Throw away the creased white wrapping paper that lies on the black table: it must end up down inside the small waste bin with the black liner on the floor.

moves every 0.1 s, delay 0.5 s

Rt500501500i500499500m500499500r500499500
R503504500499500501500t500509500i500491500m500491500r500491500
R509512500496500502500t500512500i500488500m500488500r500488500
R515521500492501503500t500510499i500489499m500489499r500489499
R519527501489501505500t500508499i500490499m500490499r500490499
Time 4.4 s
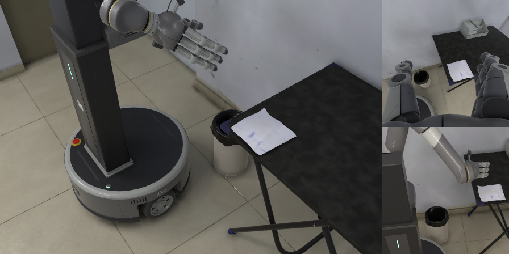C546 R506676515583550525528501404152t500408676i530590678m500590678r470590678e440574569

R520530503487502507500t500507500i500489500m500489500r500489500
R520531503485502508500t500507500i500488500m500488500r500488500
R518529504484502508500t500507500i500488500m500488500r500488500
R516528505484502508500t500508499i500488500m500488500r500488500
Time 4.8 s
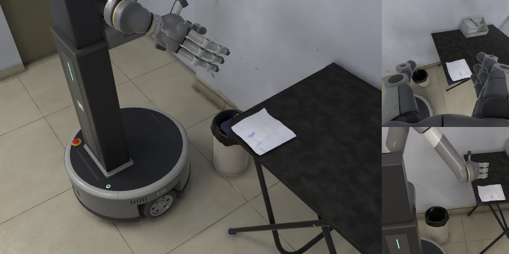C546 R508680515582552523528498404138t500418677i530579679m500579679r470579679e441574568

R514527506483502508500t500508499i500495500m500495500r500495500
R513527506483502508500t500509500i500495500m500495500r500495500
R511526506484503508500t500510500
R510525507485502507500t500499500i500499500m500499500r500499500
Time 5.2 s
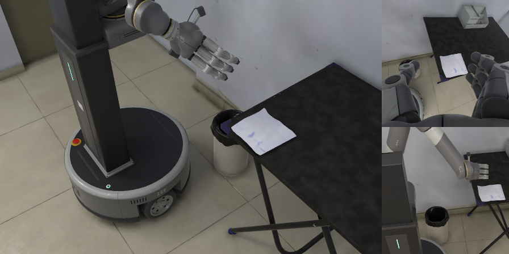C546 R517693515576564511528482406116t500426676i530565678m500565678r470565678e446575570

R509524508486502507500t500507500i500494500m500494500r500494500e523505513
R508523508487502507500t500505500i500499500m500499500r500499500
R508522508487502506500t500506500
R506523507487502506500t500508500i500497500m500497500r500497500
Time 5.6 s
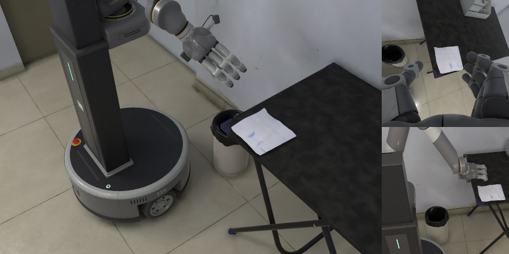C546 R523706516568573493529464412098t500435676i530557678m500557678r470557678e450575573

R506524508487501507500t500502500i500501500m500501500r500501500
R507525510487501507500
R506527511486502506500t500498500
R505528511486502506500
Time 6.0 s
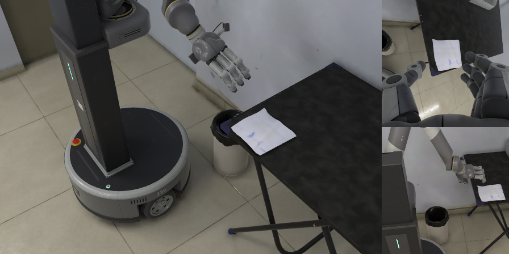C546 R527716519560577476532450419089t500441676i530553678m500553678r470553678e459577578

R504525510488501505500e541544561
R503522509490501504500e533550566
R503521510491501503500e525556570
R503519510492501503500e516555564
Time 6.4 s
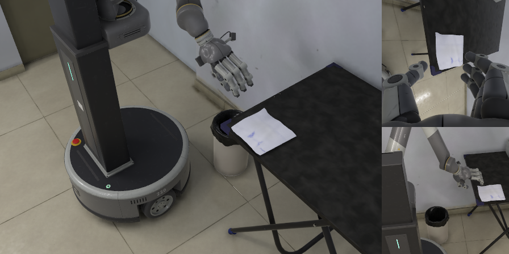C546 R530727523551577462536440429086t500444676i530554678m500554678r470554678e476585589

R502517508494501502500e509550553
R501511505496500501500e504534534
Re501515514
hold
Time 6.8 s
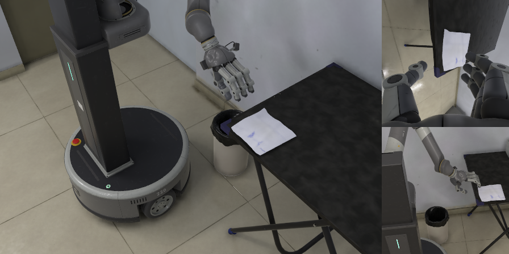C546 R531738526545573449541432438088t500444676i530554678m500554678r470554678e495603614

hold
R503504495500501500500e504509500
R507508489e509518500
R510511484500501500500e513523498
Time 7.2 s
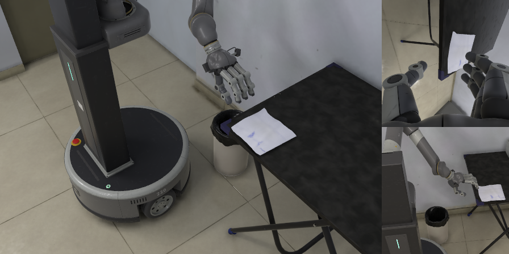C546 R532744529542571443543429443088t500444676i530554678m500554678r470554678e500622635

R512513482500502500500e515526496
R513516481500502500500e515530497
R513517481500502500500e514535497
R511519483500502500500e512536499
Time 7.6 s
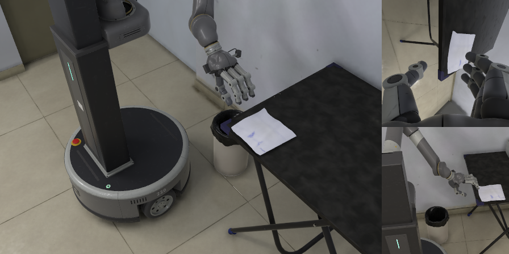C546 R533745528542571443542429443088t500444676i530554678m500554678r470554678e501625636

R510519485e510535499
R508519489500501500500e507534500
R505516493e503531505
R502512496e501525506
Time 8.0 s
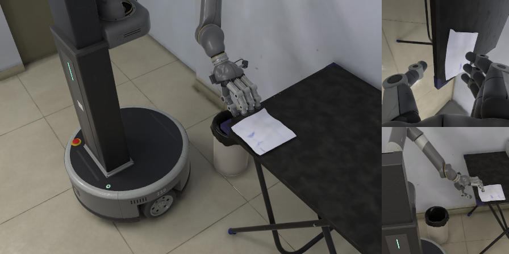C546 R539753518540571442540430442088t500444676i530554678m500554678r470554678e508640634

R500509499e500518504
R500505500
hold
Ri500498500m500498500r500498500
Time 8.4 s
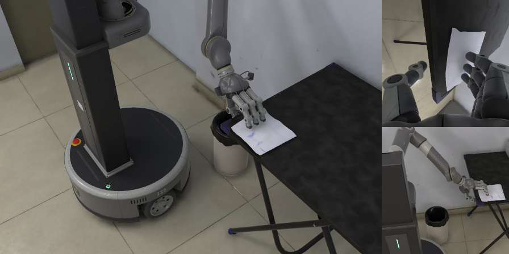C546 R542760513539571441539430441088t500444676i530554678m500554678r470554678e511651634

hold
Rt500502500i500499500m500495500r500495500
R499501502500499500500i500498500m500498500r500498500
R497501504t500505499i500497500m500497500r500497500e496508509
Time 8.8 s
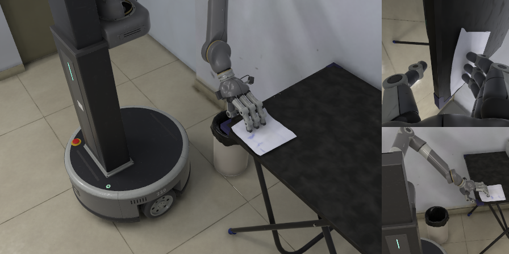C546 R542763513539571441539429441089t500444676i530556678m500556678r470556678e512659636

R496500505i500496500m500497500r500497500e495509510
R496500505500500500500t500505500m500496500r500496500e495508509
R495499505t500504500i500495500m500495500r500495500e495506508
R495499505500499500500t500504500i500495500m500495500r500495500e496502508
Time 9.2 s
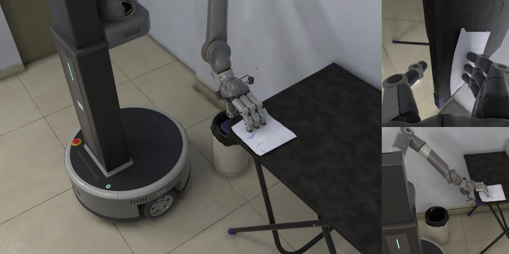C546 R542763513539570441539429441088t500444676i530556678m500556678r470556678e511660636

R496499505t500504500i500495500m500495500r500495500e496503507
R496499504499499500500t500504500i500495500m500495500r500495500e496502507
R495499505t500505500i500495500m500495500r500495500e495505507
R496498505t500505500i500491500m500491500r500491500e494507509
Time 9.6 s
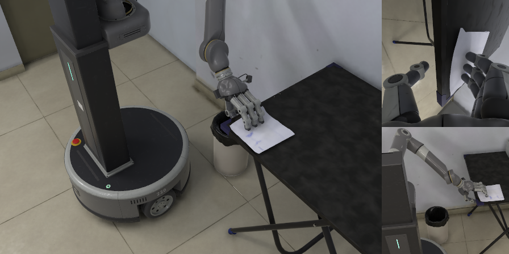C546 R541763515540570440539428442082t500449675i530554678m500554678r470554678e509664640

R496498504500499499500t500505500i500495500m500495500r500495500e495507506
R496499504t500505500i500492500m500492500r500492500
R496499504t500504500i500495500m500495500r500495500
R497499504499500500500t500504500i500492500m500492500r500492500
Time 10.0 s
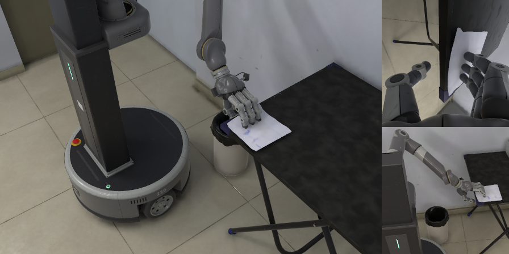C546 R539762517541569440539428443073t500453676i530550678m500549678r470549678e508666644

R497499504499499500500t500504500i500495500m500495500r500495500e494506509
R496499505t500504500i500495500m500495500r500492500e493509509
R496499504t500505500i500501500m500495500r500495500
R497499504500499500500t500505500m500491500r500495500
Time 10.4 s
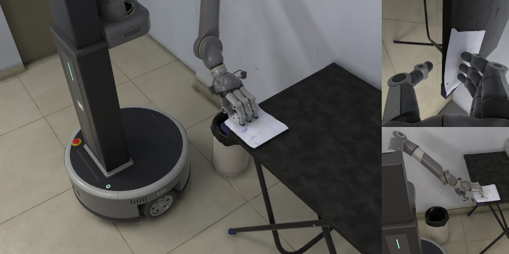C546 R538761519542568440539427444062t500459676i530543678m500543678r470543678e505668647

R497499504t500505500m500495500r500495500
R496499503499500500500t500505500m500494500r500491500
R496499503499500499500t500504500m500500499r500495500
R497499504t500504500r500494499e493508507
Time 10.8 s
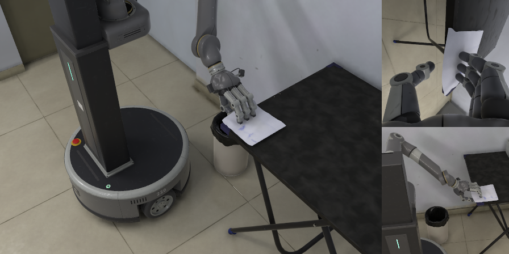C546 R536760521543567440539426445053t500463676i530539678m500539678r470538678e503670651

R498499504500499500500t500504500m500502500r500494499e494507506
R498498503t500504500r500490499e495505505
R497498503t500504500r500495500
R497497503500500499500t500504500r500492500e494506505
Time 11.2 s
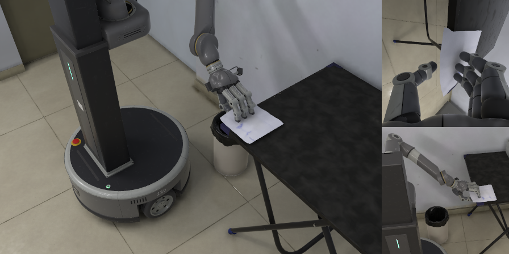C546 R535759522544566439539425446042t500468676i530540678m500534678r470533679e501672653

R498497502t500504500r500495500
R499496502499500499500t500504501r500494500
R499496502t500504501r500494500
R498496502t500505500r500494500
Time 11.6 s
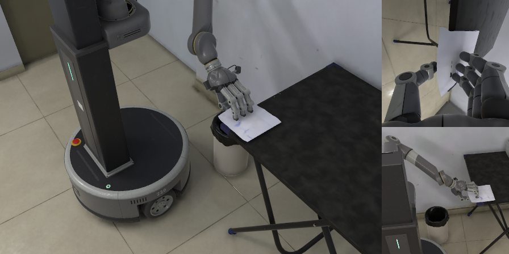C546 R534758524545566440540425447039t500473676i530540678m500535678r470528678e498675656

R498497502t500506500r500494500e496502504
R498498502499500500500t500503500r500498500e493508505
Rt500503499i500497500m500497500r500498499e495506504
Rt500506497i500495499m500495499r500497498
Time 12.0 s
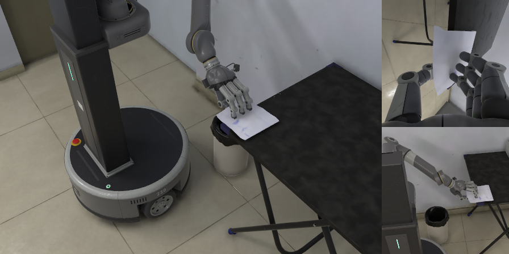C546 R533757525546565439539424448035t500477676i530540678m500535678r470522678e496676659

Rt500507497i500494499m500494499r500496498
Rt500506498r500497499
Rr500498500
Rt500503499i500498500m500498500r500498500
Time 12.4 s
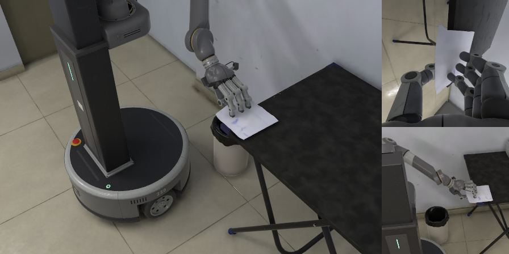C546 R532756526546564439539424448030t500482676i530540678m500535678r470516678e494677661

Rm500498500r500498500
Rt500502500i500498500m500498500
Rr500498500
Rt500502500i500498500m500499500
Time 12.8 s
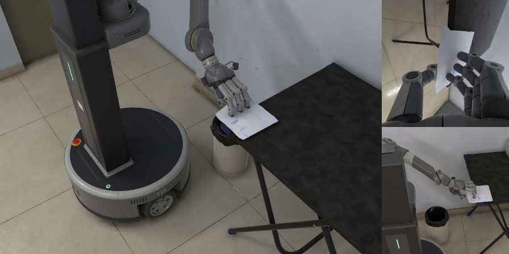C546 R532756526546564438539423448018t500489673i530535677m500530677r470513677e493678661

Rm500498500r500498500
Rt500502500i500498500
Rm500498500r500498500
Rt500502500
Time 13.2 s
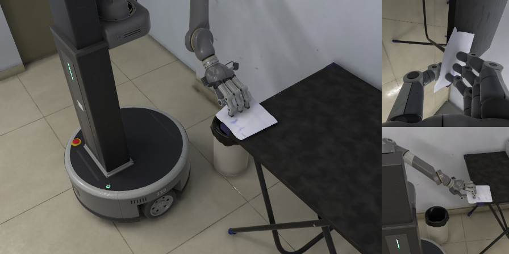C546 R532756526546564438539423448013t500491673i530533677m500528677r470511677e493678661

Ri500498500m500498500r500498500
R500499501t500502500r500498500
R497496504
R494492510501500500500t500502500i500499500m500499500r500498500
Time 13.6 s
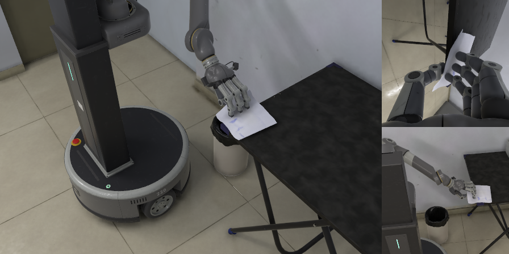C546 R532756526546564438539423448010t500493673i530531677m500526677r470509677e493678661

R493488518502500501500i500498500m500498500r500498500
R492487526502500502500t500502500
R493488533503500502500r500498499
R495489538503500503500t500502500i500498500m500498500r500498499e477450515
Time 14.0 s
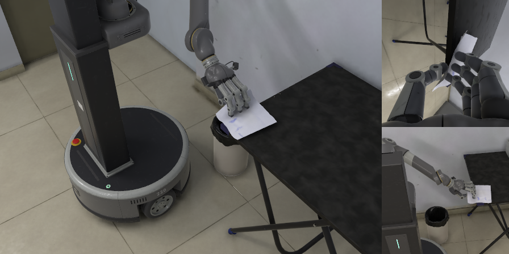C546 R532755526545564438539423448006t500494673i530529677m500524677r470508677e493677661

R497492541504500504500r500498499e476446511
R499495541504500504500r500498500e475450508
R501496539503501503500t500502499i500499500m500499500r500498500e477454503
R502498536503501502500i500499500e479460502
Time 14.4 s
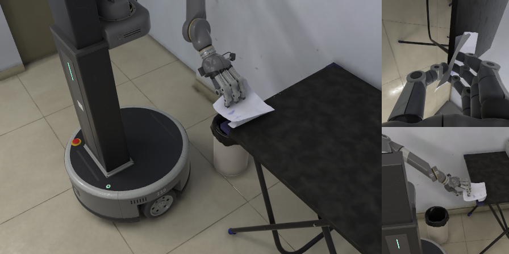C546 R529750536545567440540426446003t500496673i530527677m500522677r470506677e488669667

R502499529502500502500m500498500e484470499
R501500521i500499500r500499500
R501500512501500501500
R501500504501500500500r500499500
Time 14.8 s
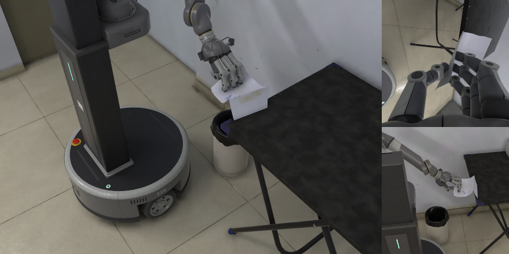C546 R528747553542572444543430443000t500497673i530526677m500521677r470504676e477648673

Rt500502500i500499500
hold
Rr500499500
Rt500502499i500499500m500498499
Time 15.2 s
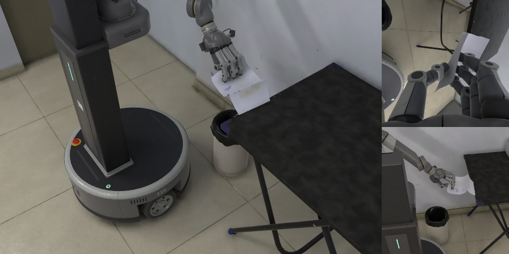C546 R529747565540574446544433441000t500498673i530525677m500520677r470503677e469635673

Rr500498500
Rt500503499i500499500
hold
hold
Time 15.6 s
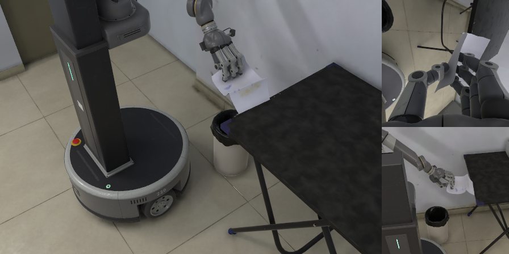C546 R529747565540574446544433440000t500498673i530524677m500520678r470503677e469634673

Ri500499500m500497499
hold
hold
hold
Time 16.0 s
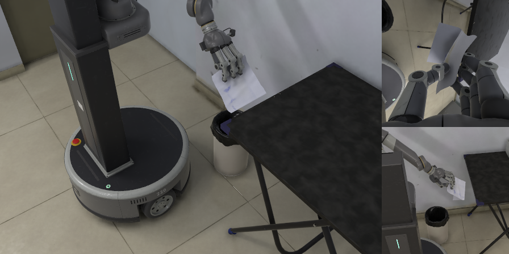C546 R529747565540574446544433440000t500499673i530524677m500521677r470501677e469634673

R500502509504500499500
R500505518508500498500m500496499
R500509523512499498500
R501513524515499498500
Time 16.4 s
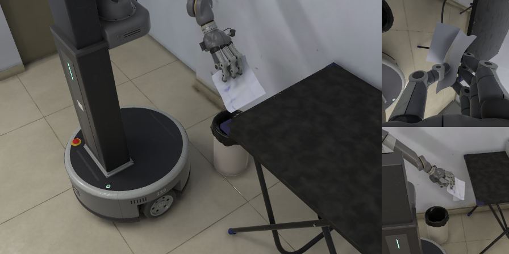C546 R529747565540574446544433440000t500499673i530523677m500521677r470501677e469634673

R501516523517500498500
R501518521518500498500e523489481
R500521519518501500500
R501523518518501502500
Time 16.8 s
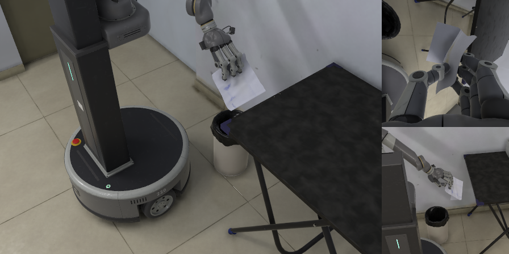C546 R530748571542577452543437435000t500499673i530523677m500521677r470501677e469632672

R501525517518502503500
R501527516517503505500
R502530516516503508500
R502532515514503510500e536501459
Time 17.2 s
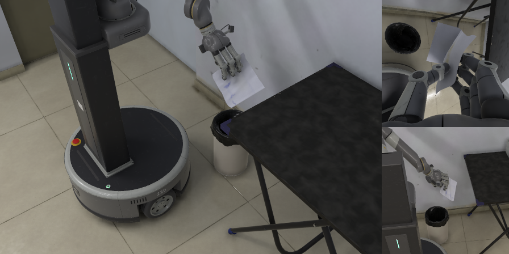C546 R530756581545585473541453421000t500499673i530523677m500521678r470501677e474627667

R502533513512503511500
R502532512509503510500
R501526509506502508500
R500518506503501506500
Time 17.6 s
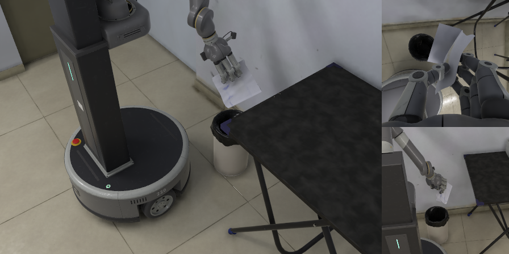C546 R531768589540592493539477411000t500499673i530523677m500521678r470501677e488626655

R500509503
R500503501501500501500
hold
hold
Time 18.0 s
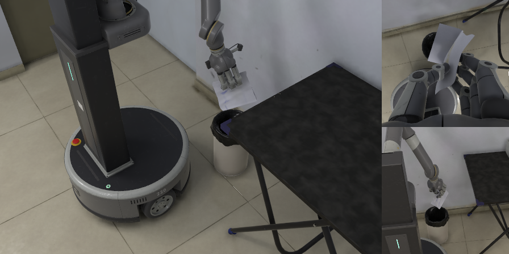C546 R532782595526596507536496407000t500499673i530523677m500521678r470501677e501629640

hold
hold
hold
R500503500
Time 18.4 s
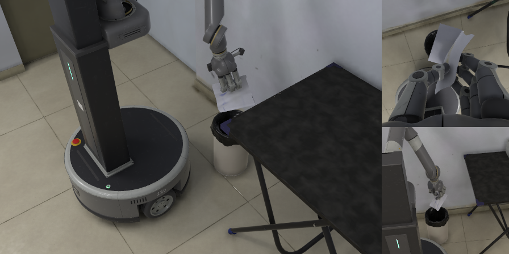C546 R532786596522597509536500407000t500499673i530523677m500521678r470501677e504632637

R500509500e500509500
R500518500e500517499
R499523500e500522500
R500524500e501524501
R500523500e501523501
R500518500e499518500
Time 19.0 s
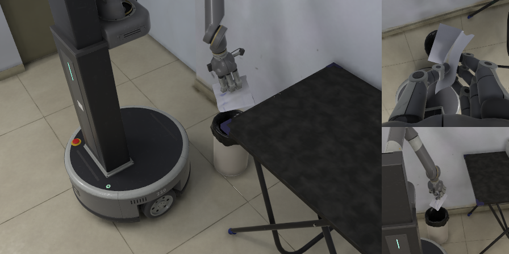C546 R532786596522597509536500407000t500499673i530523677m500521678r470501677e505633636

R500509500e497509499
Re498501499
R500500500
hold
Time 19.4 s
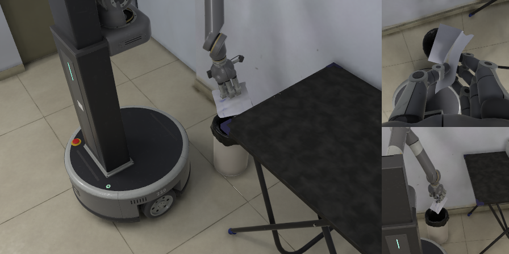C546 R532796596522597509536500407000t500499673i530523677m500521678r470501677e505642636

hold
hold
hold
hold
